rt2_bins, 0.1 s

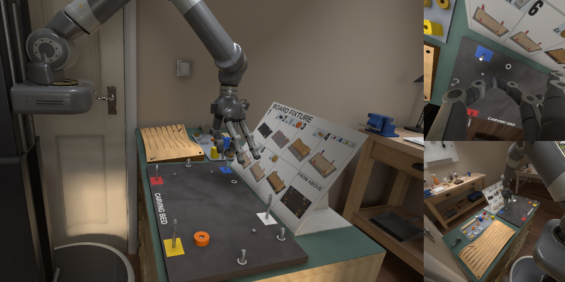R 576 -244 123, 1 -5 -100, 36 -93 5, 9, tips 0 -18 176, 30 114 166, 0 15 179, -30 106 171. Base. Camera 257 -969 407, 34 89 -32, 94 -32 9

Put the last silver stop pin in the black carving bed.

0 133 116 119 128 129 119 255 128 128 128 128 128 128 128 128 128 128 128 128 128 128 128
